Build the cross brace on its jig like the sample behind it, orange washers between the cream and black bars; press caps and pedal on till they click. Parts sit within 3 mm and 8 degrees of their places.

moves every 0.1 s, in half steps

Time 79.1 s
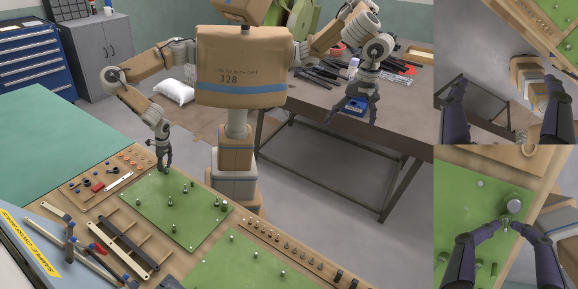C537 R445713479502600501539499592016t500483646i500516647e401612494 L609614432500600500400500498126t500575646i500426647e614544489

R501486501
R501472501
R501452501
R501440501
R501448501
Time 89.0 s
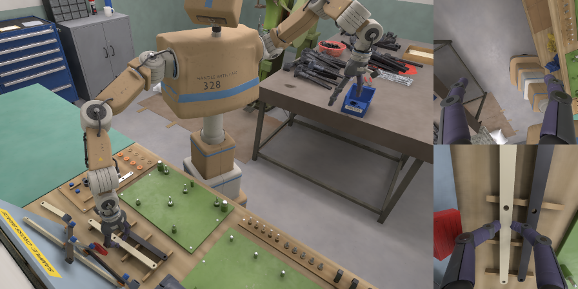C537 R417716386500600500555500583013t500485645i500514646e406613429 L620614472500600500413500450126t500575646i500426647e598544525

R514440519501494502500e478462504
R533438538501488502500e475458507
R553446556500482500500e474472511
R567464569500476500500e484486509
R573484575502472501500
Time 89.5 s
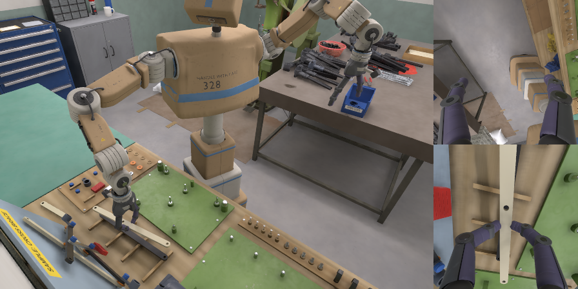C537 R428704396499600499544501590012t500485645i500514646e398605432 L620614472500600500413500450126t500575646i500426647e598544525

R578494578502472501500
R576496579502474499500
R576496579500474500500
R576498581500472500500
R576498579502472499500
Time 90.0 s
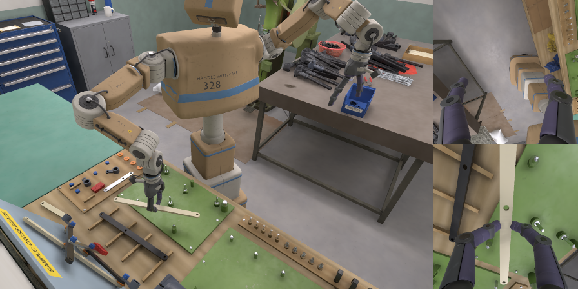C537 R448703417498600499519502598012t500485645i500514646e404607429 L620614472500600500413500450126t500575646i500426647e598544525

R573496575502474501500e562510470
R564496565502476501500
R552498552500482500500
R535502538500488500500
R517504522502492499500
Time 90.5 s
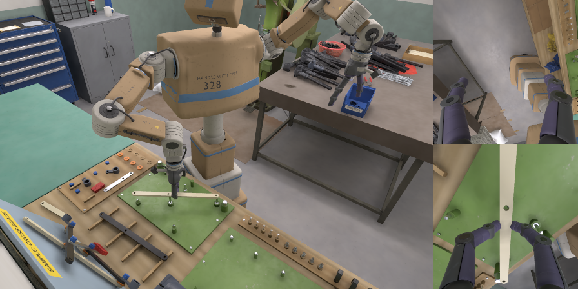C537 R463704432498600499500501600012t500485645i500514646e418611423 L620614472500600500413500450126t500575646i500426647e598544525

R505502511
hold
R501496502
hold
hold
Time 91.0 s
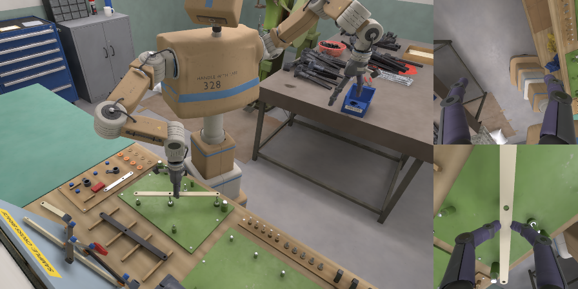C537 R464704433498600500499500600012t500485645i500514646e419611423 L620614472500600500413500450126t500575646i500426647e598544525

hold
hold
R498498501
hold
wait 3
R501496502499504498500
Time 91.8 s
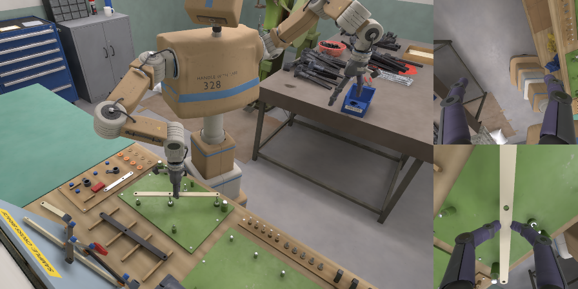C537 R464704433498600500499500600012t500485645i500514646e419611423 L620614472500600500413500450126t500575646i500426647e598544525

R499500502
R499508504499502498500
R501510502
R501508502
R501504502
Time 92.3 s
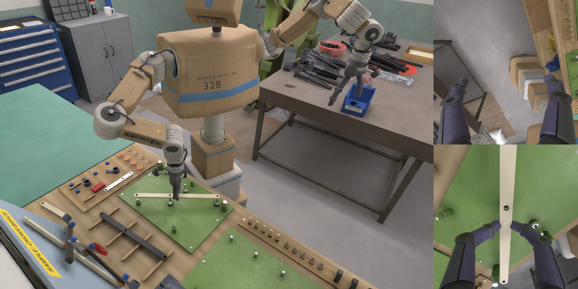C537 R464707433499600500501500600012t500485645i500514646e418613424 L620614472500600500413500450126t500575646i500426647e598544525

R499502504
R499500502
R501500502
R501502502
R501506502
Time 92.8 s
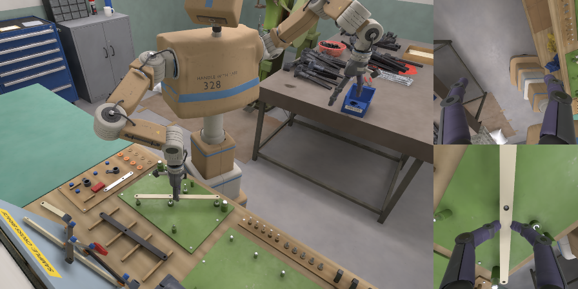C537 R464709433500600500501500600012t500485645i500514646e418614424 L620614472500600500413500450126t500575646i500426647e598544525

R501510502
R501512502
R501510504
R499506504
R499504502
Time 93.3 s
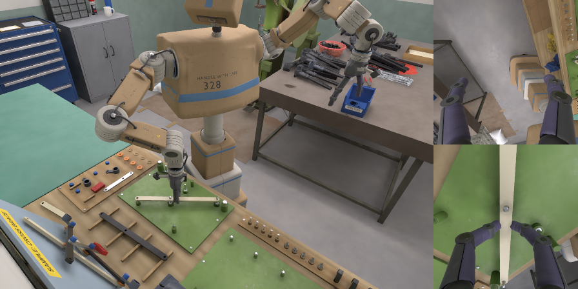C537 R464712433499600500501500600012t500485645i500514646e419616424 L620614472500600500413500450126t500575646i500426647e598544525

R501504502
R501506502
R501508502
R501510502
R501510502
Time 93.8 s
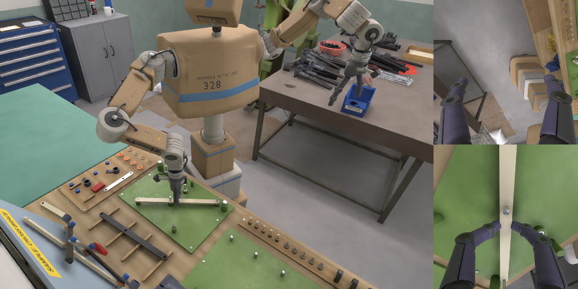C537 R464715433499600500500500600012t500485645i500514646e419617425 L620614472500600500413500450126t500575646i500426647e598544525

R501506502
hold
hold
R501496502
hold
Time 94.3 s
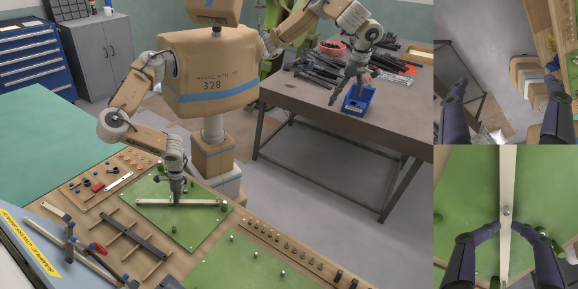C537 R464716433500600500501500600012t500485645i500514646e419618425 L620614472500600500413500450126t500575646i500426647e598544525

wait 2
Rt500525487i500464479
R501498502t500505499i500493498
Rt500498500i500501500
Rt500497500i500503500
Rt500495500i500506500
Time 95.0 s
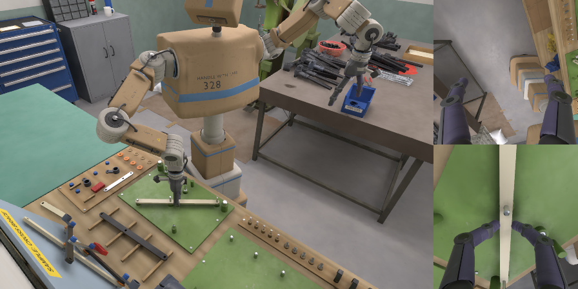C537 R464716433500600500501500600018t500482646i500517647e419618425 L620614472500600500413500450126t500575646i500426647e598544525

Rt500494500i500506500
Rt500497500
Ri500502500
R499494504
R499488504
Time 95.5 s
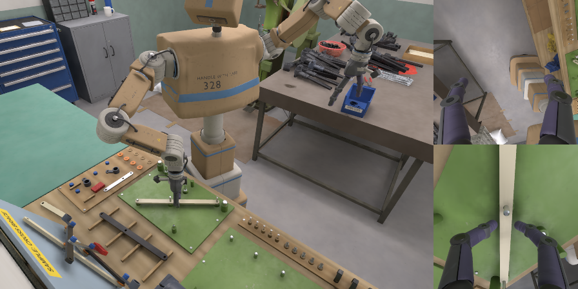C537 R464716433500600500501500600028t500478646i500522647e419618425 L620614472500600500413500450126t500575646i500426647e598544525

R501476502
R501458502
R501446502
R499442502
R499446502e502462491
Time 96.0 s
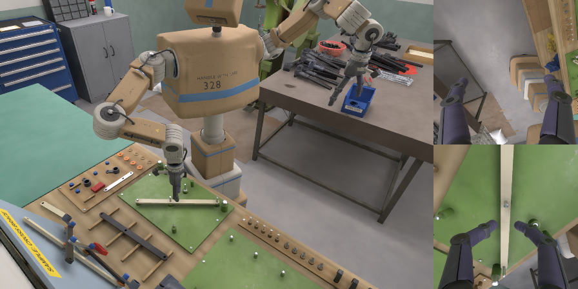C537 R464705433500600499501501600028t500478646i500522647e417612424 L620614472500600500413500450126t500575646i500426647e598544525

R501462502e508468492
R501478502e507478494
R501488502
hold
hold
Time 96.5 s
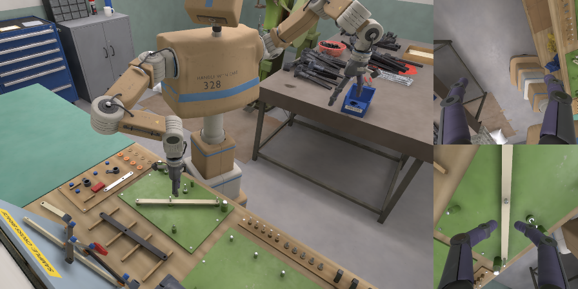C537 R464700433500600500501500600028t500478646i500522647e418607423 L620614472500600500413500450126t500575646i500426647e598544525

hold
Rt500495502i500505501
Rt500479505i500520504
Rt500462504i500538503
Rt500457498i500543498
Ri500532496
